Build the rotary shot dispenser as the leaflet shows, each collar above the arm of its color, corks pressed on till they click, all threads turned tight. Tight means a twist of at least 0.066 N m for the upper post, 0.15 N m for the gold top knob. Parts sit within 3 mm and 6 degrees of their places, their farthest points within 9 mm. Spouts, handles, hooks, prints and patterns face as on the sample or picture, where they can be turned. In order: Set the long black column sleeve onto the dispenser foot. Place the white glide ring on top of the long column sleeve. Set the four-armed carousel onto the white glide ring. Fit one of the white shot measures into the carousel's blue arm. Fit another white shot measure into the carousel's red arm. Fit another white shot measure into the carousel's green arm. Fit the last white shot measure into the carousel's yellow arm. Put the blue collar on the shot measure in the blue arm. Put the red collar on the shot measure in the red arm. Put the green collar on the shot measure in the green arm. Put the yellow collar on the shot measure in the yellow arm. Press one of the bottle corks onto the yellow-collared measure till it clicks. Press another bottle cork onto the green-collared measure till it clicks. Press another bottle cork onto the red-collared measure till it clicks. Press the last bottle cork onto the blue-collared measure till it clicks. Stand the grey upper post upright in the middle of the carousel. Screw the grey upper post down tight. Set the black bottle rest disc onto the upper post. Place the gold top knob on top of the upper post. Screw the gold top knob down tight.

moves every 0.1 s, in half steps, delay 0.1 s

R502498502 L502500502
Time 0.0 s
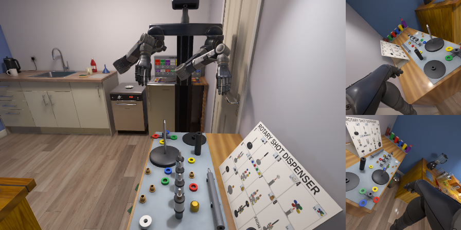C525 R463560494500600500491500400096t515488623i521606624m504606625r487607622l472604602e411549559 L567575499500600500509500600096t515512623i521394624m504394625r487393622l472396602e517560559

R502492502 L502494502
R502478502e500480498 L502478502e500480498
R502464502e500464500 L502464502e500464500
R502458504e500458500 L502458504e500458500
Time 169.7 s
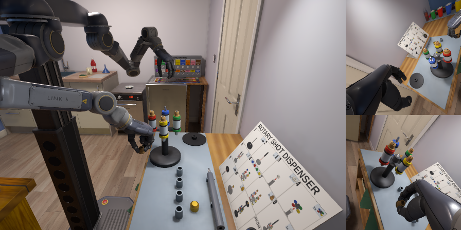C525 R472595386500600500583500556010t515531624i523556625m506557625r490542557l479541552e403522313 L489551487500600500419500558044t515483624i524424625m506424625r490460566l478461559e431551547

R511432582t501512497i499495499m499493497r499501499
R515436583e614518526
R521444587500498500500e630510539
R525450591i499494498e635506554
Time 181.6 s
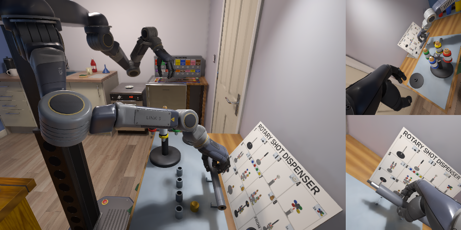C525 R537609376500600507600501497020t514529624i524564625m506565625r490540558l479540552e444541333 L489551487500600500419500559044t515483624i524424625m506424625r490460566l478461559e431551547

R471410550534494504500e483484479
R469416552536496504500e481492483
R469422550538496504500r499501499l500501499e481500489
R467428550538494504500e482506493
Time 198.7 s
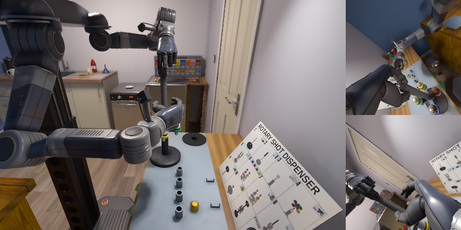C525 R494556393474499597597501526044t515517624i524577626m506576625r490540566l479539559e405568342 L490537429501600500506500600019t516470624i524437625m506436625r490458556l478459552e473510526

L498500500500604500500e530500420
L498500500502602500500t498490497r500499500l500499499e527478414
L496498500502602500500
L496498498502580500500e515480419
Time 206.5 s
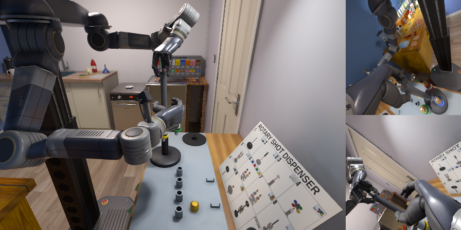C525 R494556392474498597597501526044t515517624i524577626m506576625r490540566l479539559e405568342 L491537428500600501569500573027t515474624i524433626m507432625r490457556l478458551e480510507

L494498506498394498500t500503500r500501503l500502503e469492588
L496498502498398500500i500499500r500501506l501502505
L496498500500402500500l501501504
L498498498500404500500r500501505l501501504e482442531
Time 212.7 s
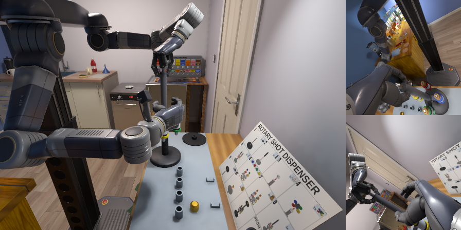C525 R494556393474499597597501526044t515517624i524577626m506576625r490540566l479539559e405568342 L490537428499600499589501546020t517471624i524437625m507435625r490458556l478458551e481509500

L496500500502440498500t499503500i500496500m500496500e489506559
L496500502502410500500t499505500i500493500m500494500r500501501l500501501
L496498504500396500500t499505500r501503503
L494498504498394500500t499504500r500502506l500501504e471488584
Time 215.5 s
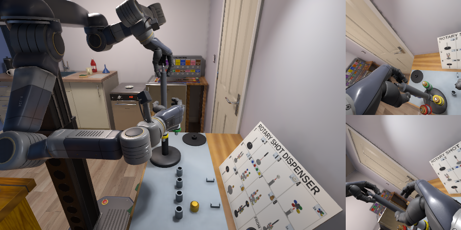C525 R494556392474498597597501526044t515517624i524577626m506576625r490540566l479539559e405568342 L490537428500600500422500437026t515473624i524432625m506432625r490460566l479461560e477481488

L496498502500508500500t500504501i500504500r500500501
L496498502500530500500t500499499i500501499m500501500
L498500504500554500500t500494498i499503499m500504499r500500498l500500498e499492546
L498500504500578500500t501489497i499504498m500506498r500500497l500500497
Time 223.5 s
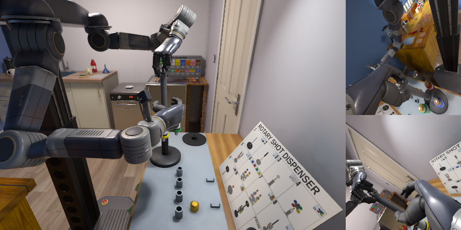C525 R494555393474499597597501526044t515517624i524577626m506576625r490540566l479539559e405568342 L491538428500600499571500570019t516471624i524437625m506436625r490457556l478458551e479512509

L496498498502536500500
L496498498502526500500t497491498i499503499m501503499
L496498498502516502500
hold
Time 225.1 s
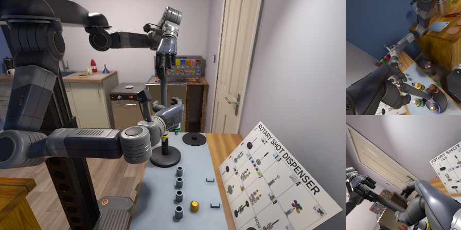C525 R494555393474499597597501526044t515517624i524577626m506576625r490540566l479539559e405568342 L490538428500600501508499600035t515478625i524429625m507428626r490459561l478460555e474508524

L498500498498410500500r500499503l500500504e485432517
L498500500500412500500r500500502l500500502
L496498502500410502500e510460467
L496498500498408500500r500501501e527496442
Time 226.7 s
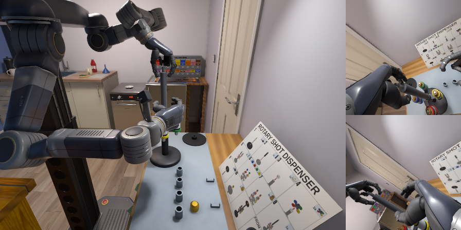C525 R494556393474499597597501526044t515517624i524577626m506576625r490540566l479539559e405568342 L490538428500600500402500479034t515478625i524429625m507429626r490460566l479461559e477484499

L496500504500502500500t500496500i499505500m500505500
L496500504500504500500t500497501i499504500m500498500
L496498504500508500500t501500500i499502500m500502500
L496498502500530500500t501496499i499505499m500505499r500500499l500500499
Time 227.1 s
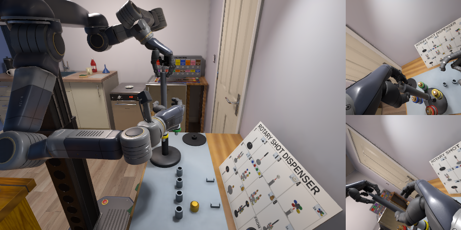C525 R494556392474498597597501526044t515517624i524577626m506576625r490540566l479539559e405568342 L490538428500600500402500481022t515472624i524437626m506435626r490460566l479461559e477484500

L496500502500554500500r500500497l501500497e493510556
L496500504500574500500t500495499m500503499
L496500504500588500500i500503499r500500497e485536589
L496500504500594500500m500503499r500500497l500500498
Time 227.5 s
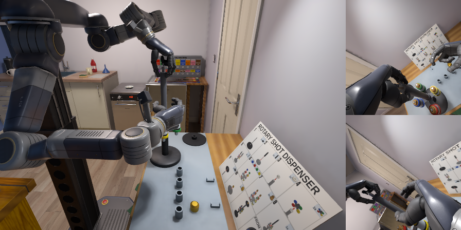C525 R494556392474498597597501526044t515517624i524577626m506576625r490540566l479539559e405569342 L490538428500600501402500518020t515472624i523439626m506436626r490460563l479461557e476487511

L496498504498594500500t500494498l500500498e482560573
L498500504498592502500t499493498i499504499m500504498r500500497l500499498
L500500502498592500500r500500497l501499498
L500498502500592500500l501499498
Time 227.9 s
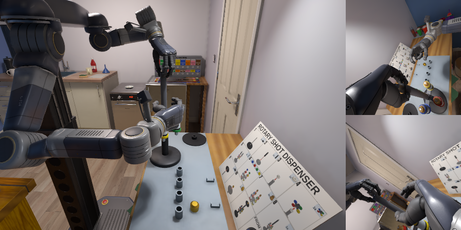C525 R494555392474499597597501526044t515517624i524577626m506576625r490540566l479539559e405568342 L490538428500600501437499577019t515472624i524439625m506436626r490460560l479461555e473499526

L500498502500594500500m500503499r500499498l500499498e509554485
L500500502500594502500i500503499
L500500502500594502500
L500500500500596500500r499499499l500499499e524520437
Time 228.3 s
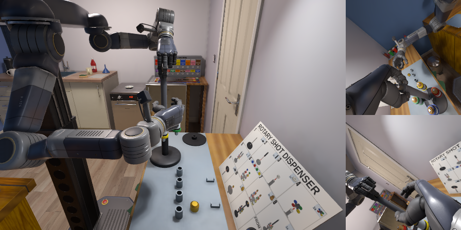C525 R494556393474499597597501526044t515517624i524577626m506576625r490540566l479539559e405569342 L490538428500600501502499600019t515472624i524439626m506436625r490459558l479459552e474511524

L500500500500596500500
L500498500500584502500e522490429
L498498498500570502500r500499499
L498498498500556500500
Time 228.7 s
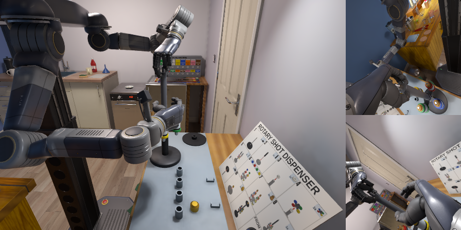C525 R494556393474499597597501526044t515517624i524577626m506576625r490540566l479539559e405568342 L490538428500600500565500576019t516472624i524439625m506436625r490458557l478458552e479513510

L498498500502544500500
L498498500502532500500t497494498r500499499e506482466
L498498500502522500500
L496498500500512500500
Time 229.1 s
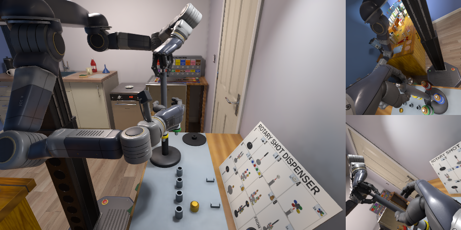C525 R494555392474499597597501526044t515517624i524577626m506576625r490540566l479539559e405568342 L490538428500600500587500550020t516472624i524438626m506437625r490458556l478458551e481511501

hold
hold
Lt498496499i499503499m500501499
L498498500502496500500t500499500i500501500m500501500
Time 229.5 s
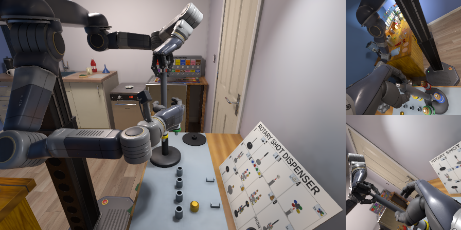C525 R494556393474499597597501526044t515517624i524577626m506576625r490540566l479539559e405568342 L490538428500600499589500545020t516472624i524438626m506437625r490457556l478458551e481510500

L498498500502488500500t500501500i500499500m500499500e499494510
L498500500500474500500t500503500i500497500m500497500
L498500502500454500500t500504500i500496500m500495500
L496498504500436500500t500506500i500491500m500493500r500501502l500501501e487510561
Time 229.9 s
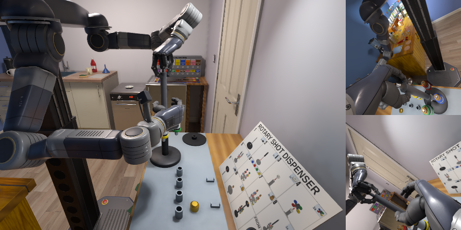C525 R494556392474498597597501526044t515517624i524577626m506576625r490540566l479539559e405569342 L490538428500600500584500554023t516474624i524436626m506436625r490457556l478458551e481510503

L496498504500428500500t500504500i500493500r500502504
L496498504498428500500t499501500l501502505e482500563
L496498504498428500500r500501506l500501504
L496498502500432500500m500499500l500501503
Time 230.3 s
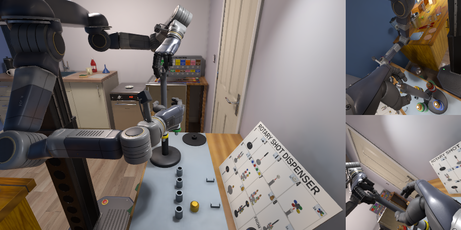C525 R494556392474499597597501526044t515517624i524577626m506576625r490540566l479539559e405568342 L490538428500600500547500588035t516479624i524428626m506429625r490459559l478460553e477511516

L496500500500458500500r500500504l500500502
L498500500r500500502
Lr500500502l501500502
Lr500500502
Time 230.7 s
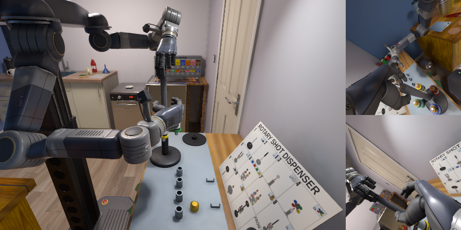C525 R494555393474499597597501526044t515517624i524577626m506576625r490540566l479539559e405568342 L490538428500600500516500599035t515478624i524428626m506429625r490459564l478460557e475510523

Li499501499l500500502
hold
L496498504l500500501
L496498504
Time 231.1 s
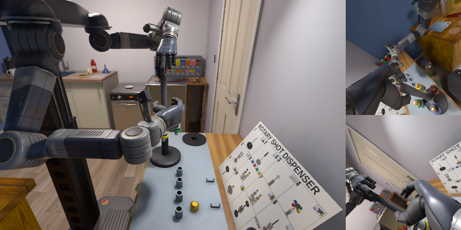C525 R494556392474499597597501526044t515517624i524577626m506576625r490540566l479539559e405568342 L490538428500600500516500599034t515478624i523429625m506429625r490459566l478460559e475510523

L496498504
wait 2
Lt500497500i500502500m500504500
Lt500489500i500510500m500511500
hold
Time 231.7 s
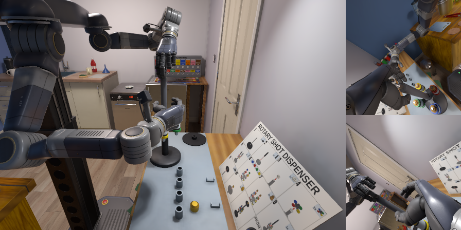C525 R494556392474498597597501526044t515517624i524577626m506576625r490540566l479539559e405568342 L490538428500600500516500599033t515477624i523429625m506429625r490459566l478461559e475510523

Lt500498500i500500501m500501499
L498500502500502500500t501491497i499501499m500503498r500500498l501500499
L498500502500506500500t502481493i499505497m499507495r500500497l501500497
L498498500500516500500t503476491i499510496m499511495e505498488
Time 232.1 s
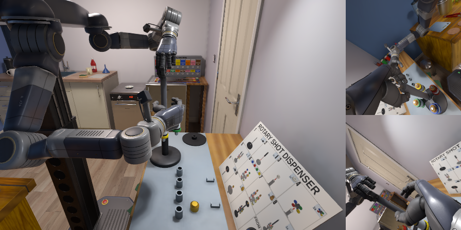C525 R494556393474499597597501526044t515517624i524577626m506576625r490540566l479539559e405568342 L490538429500600500517500599022t515471624i523435625m506435625r490459566l479461559e475510523

L496498500500526500500t502479492r500500497
L496498498500532500500t501480494i499509498m500511497r500500497l500500498
L496496498500534500500t500478492i499511497m500512496l500500498
L496496500500536500500r500500497l500499498
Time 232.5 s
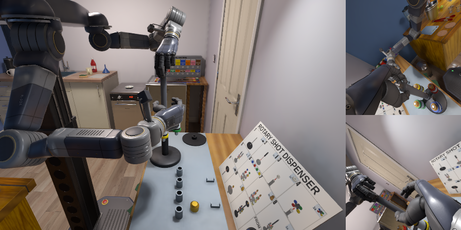C525 R494556393474499597597501526044t515517624i524577626m506576625r490540566l479539559e405568342 L490538429500600501533500594018t517469623i523436624m505436624r490459562l479460556e476511520

L496498500500536500500l500499498
L496498500500534500500t498480493i498509498m500509496r500499497l500499498e510496469
L496498500500534500500t497477491i498510497m500510495l500499498
L494498502500534500500m500509496r500499498l500499498
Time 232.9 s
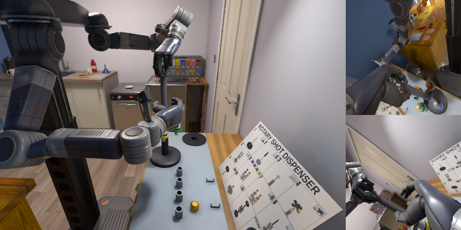C525 R494556393474498597597501526044t515517624i524577626m506576625r490540566l479539559e405568342 L491538428500600500557500582017t519469624i524437625m505438624r490459559l479459553e478511514

L494498502500532500500t495477491r500499498
L494498500500520500500t493478491m501509496
L494498500500508500500
Lt492478491r499499499
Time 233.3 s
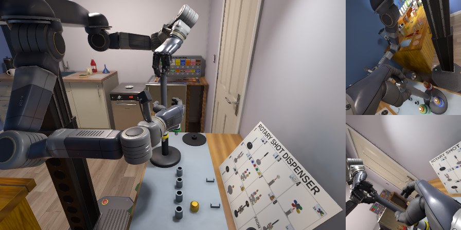C525 R494556392474498597597501526044t515517624i524577626m506576625r490540566l479539559e405568342 L491538428500600500573500569016t521468623i523436625m505438624r490458557l478458551e480511508

L496498502
Lt495484494i499508497m500507497
Lt497494498i500503499m500503499r501500500
Lt500501500i500499500m500499500r501501500
Lt500502500i500497500m500498500
Lt500503500i500496500m500496500
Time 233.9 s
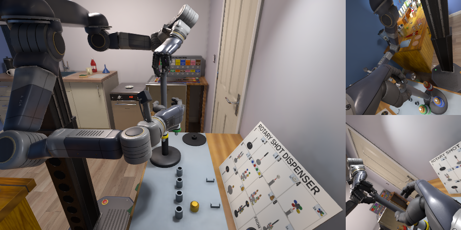C525 R494556392474498597597501526044t515517624i524577626m506576625r490540566l479539559e405568342 L490538428500600500573500568018t521470623i524436625m505438624r490458556l478458551e480511508

Lt500503500i500495500m500496500
Lt497506500m501494500r500501502l500502504
Lt495505501i500497501m501495501r500501506l500501503
Li500498501r499501505l501502506
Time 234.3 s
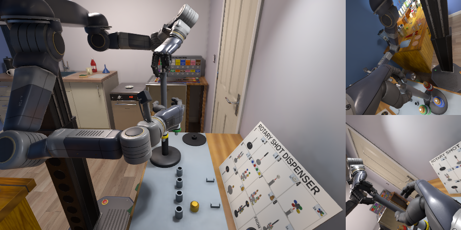C525 R494556392474498597597501526044t515517624i524577626m506576625r490540566l479539559e405568342 L490538428500600500573500568027t521474624i524431625m505433624r491459556l478459552e480511508

Lt497501501
Lt498500500r500500502l501501504
Lm500499500r500500502l500500502
Lr500500502l500500502
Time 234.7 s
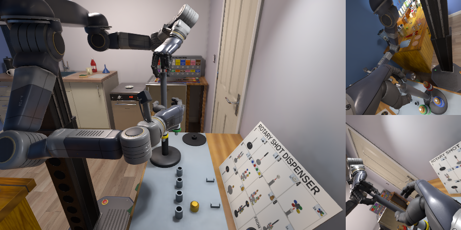C525 R494556392474498597597501526044t515517624i524577626m506576625r490540566l479539559e405568342 L490538428500600500573500568033t516477624i524429626m506429625r490460563l479461558e480511508

Lr500500502
Lr500500502
Lt500504500i500496500m500496500r500500502
Lt500506500i500494500m500495500
Lt500505500
hold
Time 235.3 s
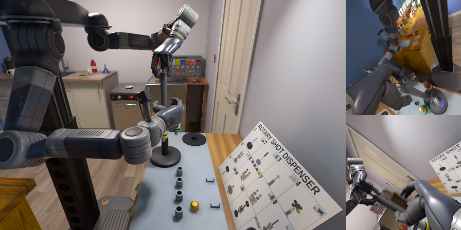C525 R494556392474498597597501526044t515517624i524577626m506576625r490540566l479539559e405568342 L490538428500600500573500568042t515481624i524425626m506425625r490460566l479461559e480511508

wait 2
L496496502
L496480502
L498466502e502476496
L500460500500498500500e502472492
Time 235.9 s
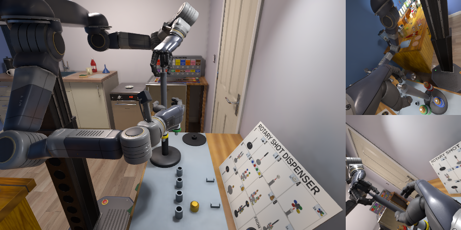C525 R494556392474498597597501526044t515517624i524577626m506576625r490540566l479539559e405568342 L490535428500600500573500568044t515483624i524423626m506424625r490460566l479461559e480510507

L502462500500494500500e502478492
L512478495500486500500e500484498
L522498493500478500500e500496500
L530518494500470500500e498510508
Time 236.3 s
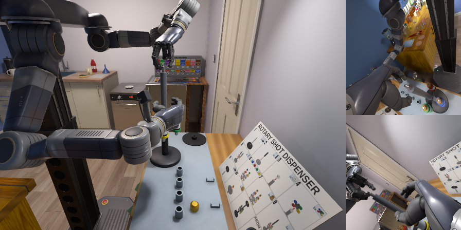C525 R494555392474498597597501526044t515517624i524577626m506576625r490540566l479539559e405569342 L493529427500600500568500574045t515483624i524423626m506424625r490460566l479461559e480505507

L534530498500466498500e497518516
L534536502500464498500e495514524
L533544508500464500500
L533550514500464500500
